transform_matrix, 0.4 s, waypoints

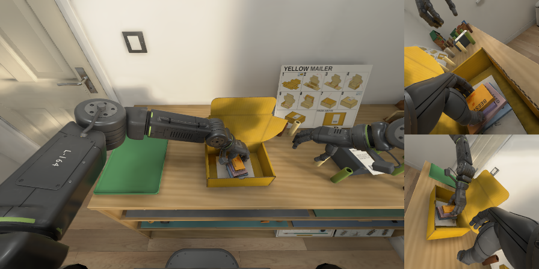R 399 -324 194, 9 11 -99, 64 76 14, 55, tips 12 6 104, 17 73 105, 4 73 105, -10 74 102, -23 75 91. L 451 -140 57, 0 0 -100, -20 98 0, 38, tips 12 -14 105, 17 -65 105, 3 -64 105, -10 -64 102, -23 -61 92. Base. Head 0 49. Camera 131 -3 583, 66 0 -75, 0 -100 0
right matrix: -0.765 0.638 0.086 0.399 0.644 0.757 0.107 -0.324 0.003 0.137 -0.991 0.194; gripper: 0.055; thumb: 0.012 0.006 0.104; index: 0.017 0.073 0.105; middle: 0.004 0.073 0.105; ring: -0.010 0.074 0.102; little: -0.023 0.075 0.091
left matrix: -0.979 -0.203 -0.004 0.451 -0.203 0.979 -0.001 -0.140 0.004 0.000 -1.000 0.057; gripper: 0.038; thumb: 0.012 -0.014 0.105; index: 0.017 -0.065 0.105; middle: 0.003 -0.064 0.105; ring: -0.010 -0.064 0.102; little: -0.023 -0.061 0.092
base: 0.000 0.000 0.000
head: -0.002 0.850

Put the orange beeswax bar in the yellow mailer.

right matrix: -0.765 0.639 0.085 0.400 0.644 0.757 0.111 -0.323 0.006 0.140 -0.990 0.193; thumb: 0.012 0.005 0.104; little: -0.023 0.076 0.091
left matrix: -0.979 -0.203 -0.004 0.451 -0.203 0.979 -0.001 -0.140 0.004 0.000 -1.000 0.058; gripper: 0.052; thumb: 0.012 -0.006 0.105; index: 0.017 -0.072 0.105; middle: 0.003 -0.072 0.105; ring: -0.010 -0.072 0.102; little: -0.023 -0.073 0.092
base: 0.000 0.001 0.000
head: -0.003 0.847
